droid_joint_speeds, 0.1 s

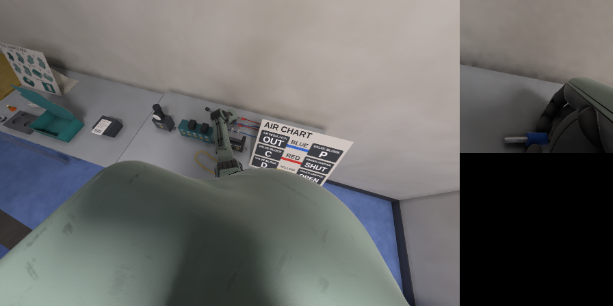R joints -44 27 59 -28 -58 67, 615 431 847, 4 21 -98, 98 -18 0, 9, tips 23 36 128, 24 76 130, 8 52 90, -14 48 80. Torso joints 755. Base. Camera 81 35 1714, 36 25 -90, 57 -82 0

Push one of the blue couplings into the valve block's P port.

[0.00, 0.00, 0.00, 0.00, 0.00, 0.00, 0.95, 0.000, 0.000, 0.000, 0.010, -0.020, 0.000, 0.000, 0.000, 0.000, 0.000, 0.000, 0.000, 0.000, 0.000, 0.000, 0.00]
